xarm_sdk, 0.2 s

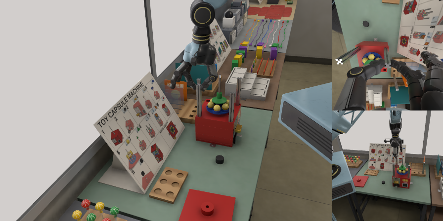R 611 254 259, 5 4 -100, 66 75 6, 9, tips 0 -18 175, 30 95 175, 0 14 178, -30 96 176. Camera -342 672 785, 82 -24 -52, -32 -94 -7
arm.set_servo_cartesian([610.6, 253.6, 259.4, 176.6, 0.9, 138.7])
arm.set_gripper_position(48)
arm.move_thumb(0.0, -17.6, 174.9)
arm.move_index(30.3, 95.3, 175.2)
arm.move_middle(0.0, 14.3, 177.7)
arm.move_ring(-30.3, 95.6, 176.2)

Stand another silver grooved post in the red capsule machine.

arm.set_servo_cartesian([610.7, 253.6, 247.2, 176.9, 1.3, 138.7])
arm.set_gripper_position(0)
arm.move_thumb(0.0, 6.3, 163.6)
arm.move_index(30.3, 95.0, 175.3)
arm.move_middle(0.0, -23.4, 156.0)
arm.move_ring(-30.3, 96.3, 175.5)
